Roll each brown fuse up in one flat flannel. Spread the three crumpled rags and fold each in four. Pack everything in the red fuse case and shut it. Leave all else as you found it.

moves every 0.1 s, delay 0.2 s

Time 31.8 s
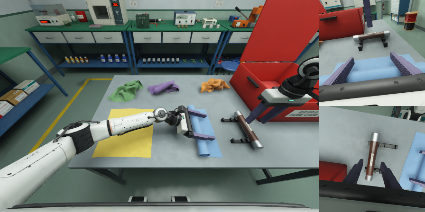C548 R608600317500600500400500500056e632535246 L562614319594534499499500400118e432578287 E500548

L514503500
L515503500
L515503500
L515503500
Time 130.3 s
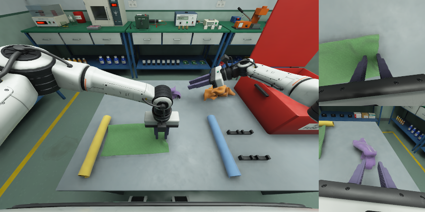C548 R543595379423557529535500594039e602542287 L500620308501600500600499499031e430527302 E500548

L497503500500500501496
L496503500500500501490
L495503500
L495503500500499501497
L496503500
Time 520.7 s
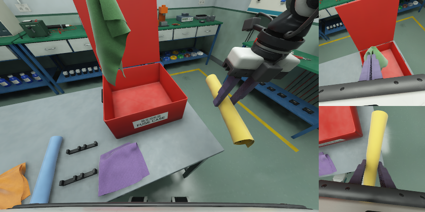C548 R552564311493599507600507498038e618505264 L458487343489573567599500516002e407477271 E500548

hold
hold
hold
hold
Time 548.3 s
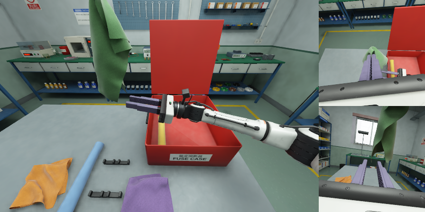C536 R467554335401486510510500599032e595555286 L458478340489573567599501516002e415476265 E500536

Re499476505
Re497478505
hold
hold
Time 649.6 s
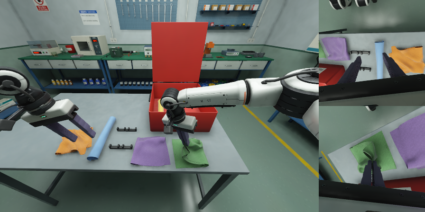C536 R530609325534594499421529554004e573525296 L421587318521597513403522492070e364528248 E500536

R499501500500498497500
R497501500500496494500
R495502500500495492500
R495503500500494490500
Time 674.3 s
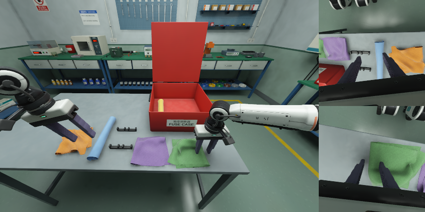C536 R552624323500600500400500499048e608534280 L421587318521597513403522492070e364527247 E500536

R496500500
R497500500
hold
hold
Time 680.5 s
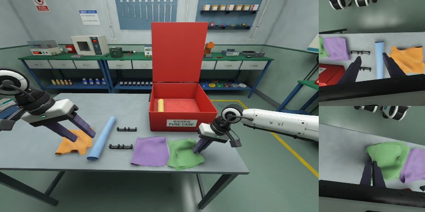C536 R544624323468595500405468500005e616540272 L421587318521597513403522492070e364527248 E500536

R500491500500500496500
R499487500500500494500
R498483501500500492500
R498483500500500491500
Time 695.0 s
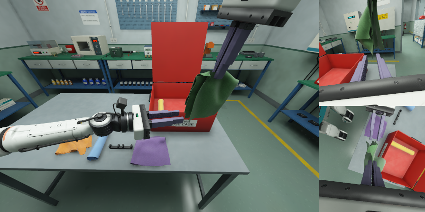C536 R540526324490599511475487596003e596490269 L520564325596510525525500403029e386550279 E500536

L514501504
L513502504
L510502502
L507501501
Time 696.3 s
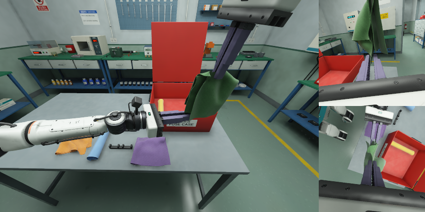C536 R540526324490599511475487596003e596490269 L528565327596510525525500403012e393550284 E500536

hold
hold
hold
hold
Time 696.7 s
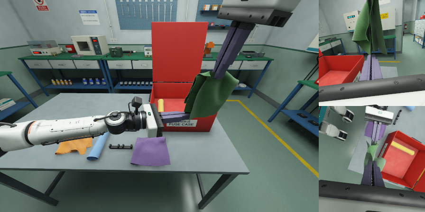C536 R540526324490599511475487596003e596490269 L528565327596510525525500403002e393550284 E500536

hold
hold
hold
R503499501500501502500 L497494498500501502500
R505499501500502504500 L494488497500501504500
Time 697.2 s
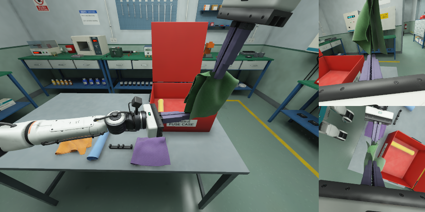C536 R540526324490599511475487596003e596490269 L528565327596510525525500403002e393550284 E500536

R507499501500503506500 L492483496500501505500
R507499501499503506500 L491481495500501506500
R508498501499503507500 L490480495500502507500
R509498501499504507500 L490480496500502507500
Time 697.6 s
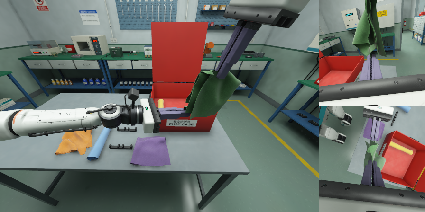C536 R543525325482598511480486597003e600492268 L525558325596517524524502403002e390535284 E500536

R509499501499504507500 L492479495500502507500
R509499502499503507500 L493478495500502507500
R509499501500502507500 L495478496500501508500
R508499500500501507500 L496478497500501508500
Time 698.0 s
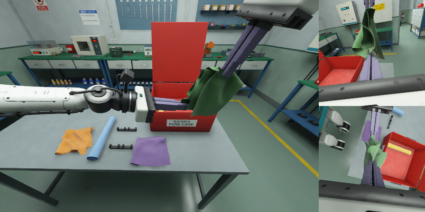C536 R547525325472596510486485598003e606496266 L521549323594527521520504402002e390516280 E500536

R508501500500501507500 L498477497500501508500
R508503501500501508500 L500477497500502508500e514459485
R508504500500500508500 L501477497500502509500e517460484
R508505499500500508500 L502475497500501510500e518465484
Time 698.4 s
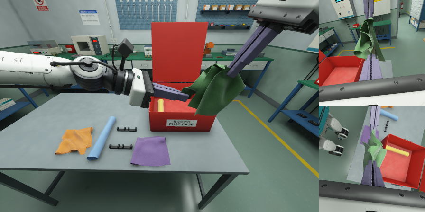C536 R550525325462592511489484598003e612501263 L520539322591538519518506402002e394498274 E500536

R507504500500500507500 L502475497499501510500e519468485
R507503500500500507514 L501475498499501509500e520471485
R508502500500500507500 L502476498500501509500
R508501500500500507531 L502478498500501510500
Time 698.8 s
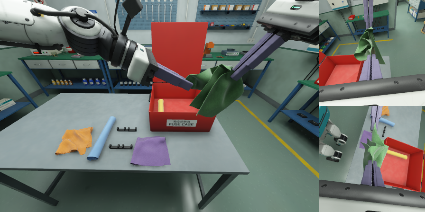C536 R553527325451587511491482598003e617506260 L520528321584551517515507401002e402484267 E500536

R509500500500500507500 L503479498499501509500
R510500500500500507500 L503482499499501509500
R514501499499500507500 L504484499500501509500
R519502498499501508500 L506485499500501509500
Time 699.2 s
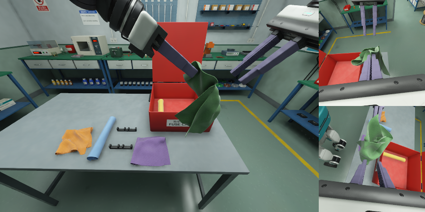C536 R557527325442581511493481598034e621511257 L521519320576563515513508401002e412475262 E500536

R525504496499502509500e513512484 L509485499500501510500
R529507495498503509500 L511486500501502510500e528495504
R530508493497503510500 L511488499501501509500e526498505
R528509493496503510500 L509491500500500508500e526498502
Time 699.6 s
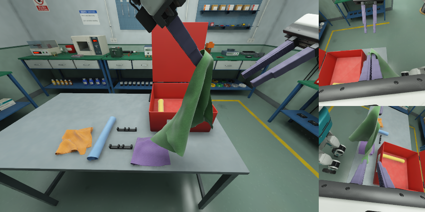C536 R568529324432573512498483598034e626516251 L525512319566574514509510401002e424472262 E500536

R523509493497503509500 L508492500500501506500e522497501
R517510493497502509500 L506495500500501504500e515499501
R510512493497502510500 L502498500
R505515493498502510500
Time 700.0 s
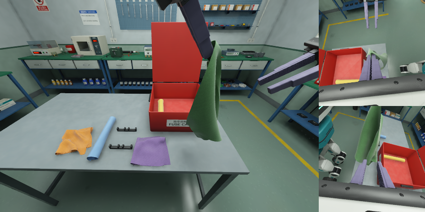C536 R578533320422562512505488599034e630523245 L528509319559580513507511401002e433471262 E500536

R502518493498502510500
R502521492498503510500
R503524492498503510500
R503525492498502510500
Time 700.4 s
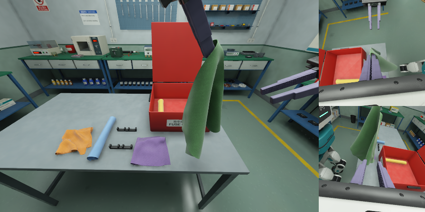C536 R580541317414550513510492599034e633530237 L528509319559580513507511401002e433471262 E500536

R502526493498502510500
R501526493499503510500
R501524493499503509500
R501521493498502508500
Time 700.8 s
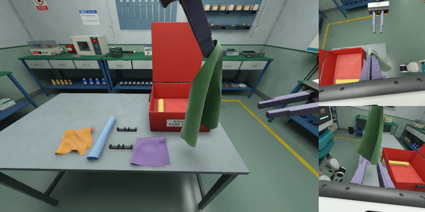C536 R581552314408536516515496599034e635535229 L528509319559580513507511401002e433471262 E500536

R501518495498502506500
R501514497499502505500
R501508497
hold
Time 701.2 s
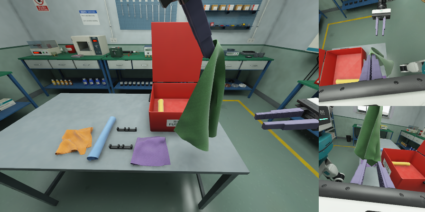C536 R581560311405526518519500598034e635537225 L528509319559580513507511401002e433471262 E500536

hold
hold
hold
hold
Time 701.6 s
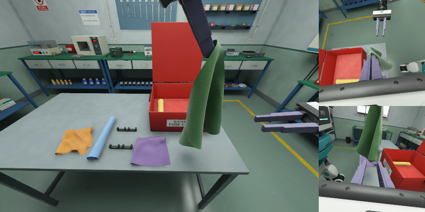C536 R581561311405526518519500598034e635537225 L528509319559580513507511401002e433471262 E500536

hold
hold
hold
hold
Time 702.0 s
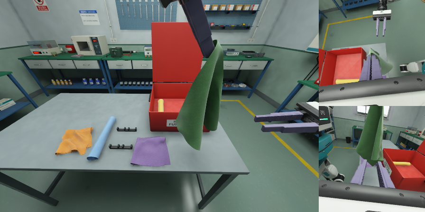C536 R581561311405526518519500598034e635537225 L528509319559580513507511401002e433471262 E500536

hold
hold
hold
hold
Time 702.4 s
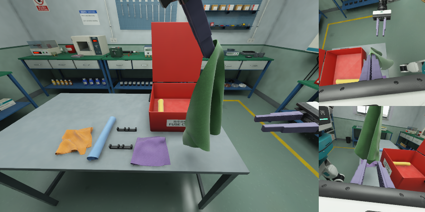C536 R581561311405526518519500598034e635537225 L528509319559580513507511401002e433471262 E500536

hold
hold
hold
hold
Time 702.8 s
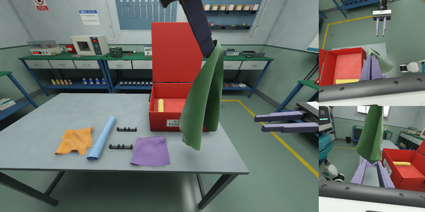C536 R581561311405526518519500598034e635537225 L528509319559580513507511401002e433471262 E500536

hold
hold
hold
hold
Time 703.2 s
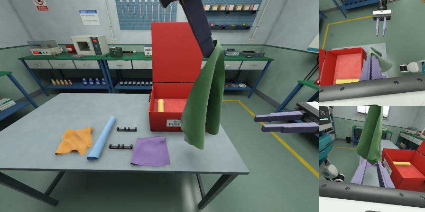C536 R581561311405526518519500598034e635537225 L528509319559580513507511401002e433471262 E500536

hold
hold
hold
hold
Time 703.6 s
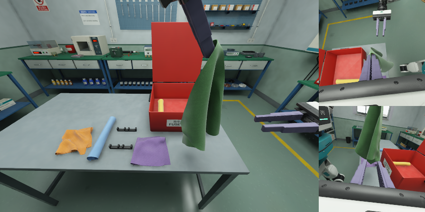C536 R581561311405526518519500598034e635537225 L528509319559580513507511401002e433471262 E500536

hold
hold
hold
hold
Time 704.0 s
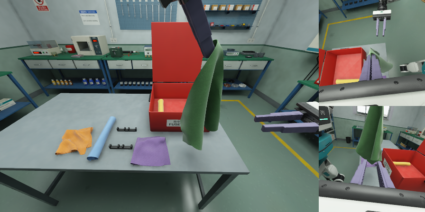C536 R581561311405526518519500598034e635537225 L528509319559580513507511401002e433471262 E500536

hold
hold
hold
hold
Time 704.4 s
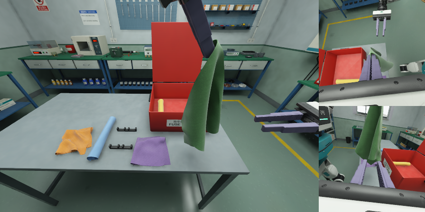C536 R581561311405526518519500598034e635537225 L528509319559580513507511401002e433471262 E500536

hold
hold
hold
hold
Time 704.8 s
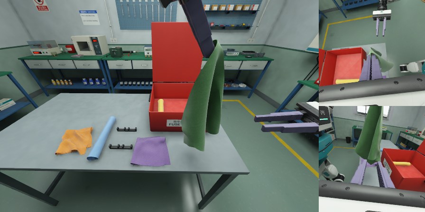C536 R581561311405526518519500598034e635537225 L528509319559580513507511401002e433471262 E500536

hold
hold
hold
hold
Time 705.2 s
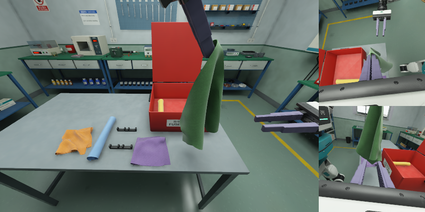C536 R581561311405526518519500598034e635537225 L528509319559580513507511401002e433471262 E500536

hold
hold
hold
hold
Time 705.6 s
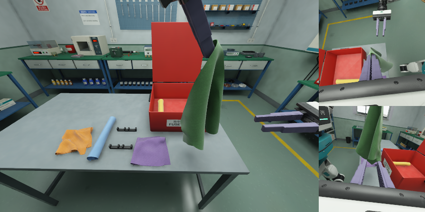C536 R581561311405526518519500598034e635537225 L528509319559580513507511401002e433471262 E500536

hold
hold
hold
hold
hold
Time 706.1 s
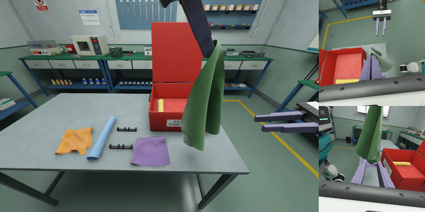C536 R581561311405526518519500598034e635537225 L528509319559580513507511401002e433471262 E500536

hold
hold
hold
hold
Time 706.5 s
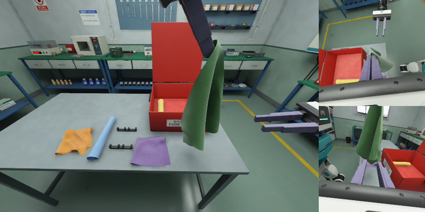C536 R581561311405526518519500598034e635537225 L528509319559580513507511401002e433471262 E500536

hold
L500500500502504502500
L500500500505507503500
L501501499506509503500
L500500498506510503500
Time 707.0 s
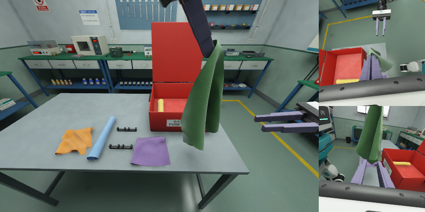C536 R581561311405526518519500598034e635537225 L528509319558581513503514401002e434471263 E500536

L500500499506511504500
L500500498506512504500
L500501499507513504500
L500501499507513504500
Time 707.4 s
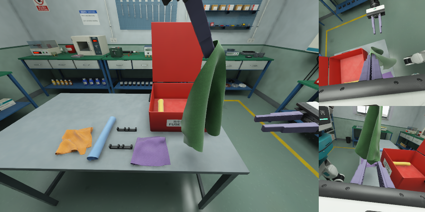C536 R581561311405526518519500598034e635537225 L529509319555583512487523403002e435472265 E500536

L500500498507513505500
L500500498507514505500
L500501498507515505500e508502502
L500501499507516504500
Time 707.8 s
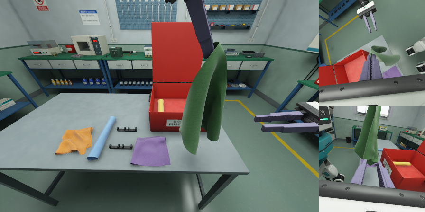C536 R581561311405526518519500598034e635537225 L528509318552585510466531411002e438474267 E500536

L500500498507516504500
L500501498507516505500
L500500498507516505500
L500500498507516504500
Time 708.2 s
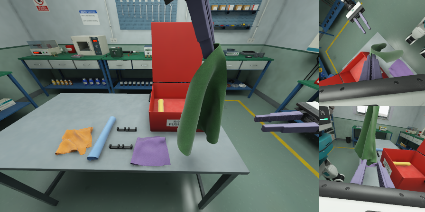C536 R581561311405526518519500598034e635537225 L528510317548587507444537426002e441475268 E500536

L500501498507516504500
L500501498506516504500
L500500498506516504500
L500501499506516504500
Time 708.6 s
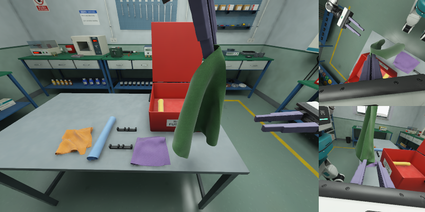C536 R581561311405526518519500598034e635537225 L528510316543590506425540447002e444477270 E500536

L500500499505516504500
L500500498505515504500
L500501498505515503500e509501499
L500501498505514503500
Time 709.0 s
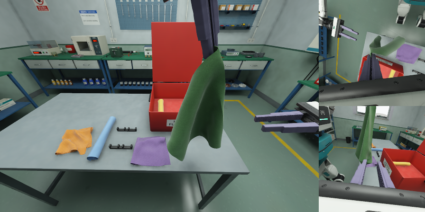C536 R581561311405526518519500598034e635537225 L528510316539592503413538470002e448478271 E500536

L500500499504514503500
L500501499504513503500
L500501499503512502500
L500500498503511502500
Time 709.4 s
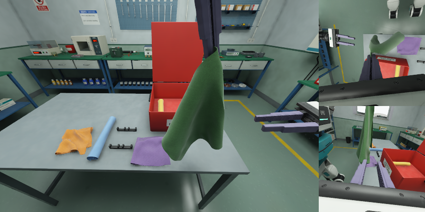C536 R581561311405526518519500598034e635537225 L528510315535594502407535493002e452479272 E500536

L500500499503510502500
L500500499503510502500
L501500499502509502500
L500500499501507502500
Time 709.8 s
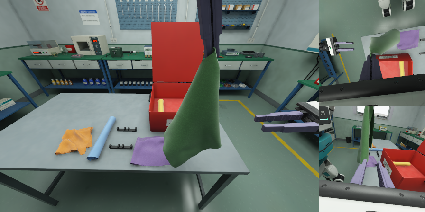C536 R581561311405526518519500598034e635537225 L528510315533595501406532510002e455480272 E500536

hold
hold
L500500500
hold
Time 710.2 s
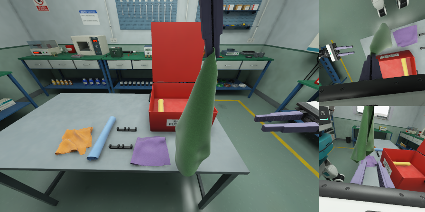C536 R581561311405526518519500598034e635537225 L528510314531595499406530518002e457481272 E500536

hold
hold
hold
hold
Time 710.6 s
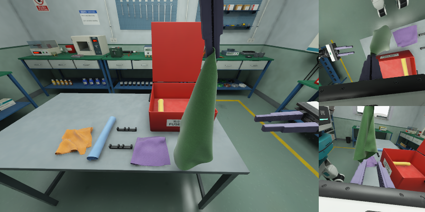C536 R581561311405526518519500598034e635537225 L528510314531595499406530518002e457481272 E500536

hold
hold
hold
hold
